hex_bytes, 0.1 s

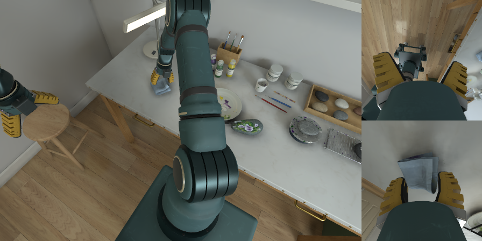R -93 692 649, -18 98 -6, 93 19 33, 59. L -407 445 279, 0 100 0, 51 0 86, 87. Camera 1492, 0 86 52, 100 0 0

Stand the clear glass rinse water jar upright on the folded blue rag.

8537DF75274D7EC8050018007FF800800800800009
